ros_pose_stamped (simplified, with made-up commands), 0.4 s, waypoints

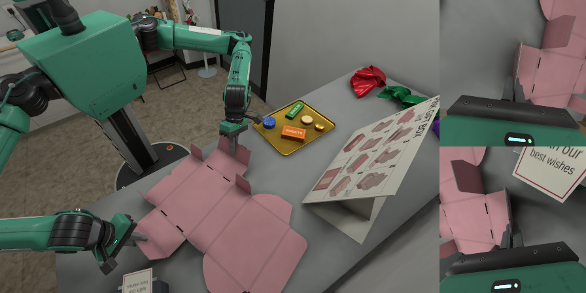R 588 -297 53, 18 36 -91, 2 -93 -36, 3. L 601 132 53, 16 -36 -92, -6 -93 35, 3. Base. Camera 933 -253 695, -46 44 -77, 77 63 -9
right_pose: {position: {x: 0.5876, y: -0.2972, z: 0.0526}, orientation: {x: -0.978, y: 0.006, z: -0.092, w: 0.186}}
right_gripper: {position: 0.0028}
left_pose: {position: {x: 0.6015, y: 0.1320, z: 0.0528}, orientation: {x: 0.979, y: -0.015, z: 0.086, w: 0.182}}
left_gripper: {position: 0.0026}
base: {forward: 0.0000, left: 0.0000, turn_left: 0.000}

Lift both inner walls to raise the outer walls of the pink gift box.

right_pose: {position: {x: 0.5875, y: -0.2818, z: 0.0704}, orientation: {x: -0.992, y: 0.003, z: -0.089, w: 0.088}}
right_gripper: {position: 0.0000}
left_pose: {position: {x: 0.6009, y: 0.1171, z: 0.0706}, orientation: {x: 0.992, y: -0.017, z: 0.088, w: 0.086}}
left_gripper: {position: 0.0000}
base: {forward: -0.0003, left: -0.0006, turn_left: 0.000}
